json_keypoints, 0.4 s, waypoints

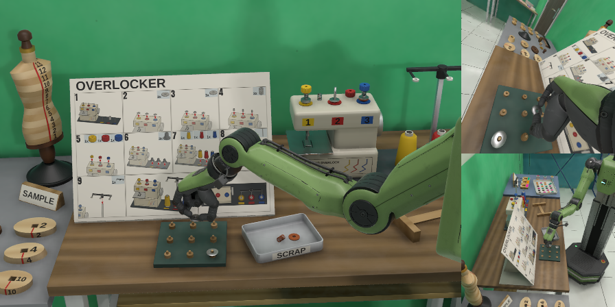R 687 -91 66, 0 0 -100, 99 16 0, 9, tips 18 30 107, 18 63 108, 7 45 64, -10 42 57. Base. Camera -72 757 856, 54 -69 -48, -80 -60 -3
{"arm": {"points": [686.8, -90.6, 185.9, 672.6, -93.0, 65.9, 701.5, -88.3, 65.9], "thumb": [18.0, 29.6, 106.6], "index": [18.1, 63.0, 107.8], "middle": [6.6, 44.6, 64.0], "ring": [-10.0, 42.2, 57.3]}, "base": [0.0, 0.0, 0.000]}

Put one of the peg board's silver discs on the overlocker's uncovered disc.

{"arm": {"points": [621.2, -197.2, 275.3, 611.2, -196.2, 155.3, 631.0, -198.9, 155.3], "thumb": [17.4, 32.6, 105.0], "index": [18.8, 59.1, 106.4], "middle": [6.6, 44.6, 63.9], "ring": [-9.9, 41.5, 57.7]}}
